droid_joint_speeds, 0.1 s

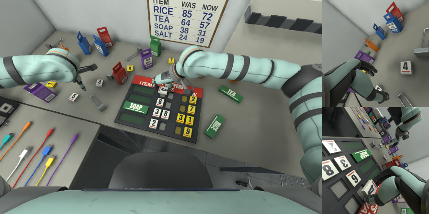R joints 73 46 -68 111 85 -61 15, 451 -7 62, 13 -3 -99, 17 98 0, 32, tips 14 14 105, 18 59 105, 4 58 105. L joints 72 82 -76 123 82 -107 142, 470 353 73, -4 7 -100, -70 -71 -2, 56, tips 13 -5 104, 18 -73 105, 3 -73 105. Torso joints 220. Base. Head 0 54. Camera 142 1 502, 45 0 -89, 0 -100 0

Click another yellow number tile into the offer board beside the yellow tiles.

[0.02, 0.00, -0.02, 0.01, 1.19, -0.20, -1.80, 0.79, 0.000, 0.000, 0.000, 0.000, 0.000, 0.000, 0.000, 0.000, 0.000, -0.05, 0.15, 0.03, -0.80, 0.25, 0.11, -0.19, 0.30, 0.000, 0.000, 0.000, 0.000, 0.000, 0.000, 0.000, 0.000, 0.000, 0.000, 0.000, 0.000, 0.00, 0.00, 0.00]
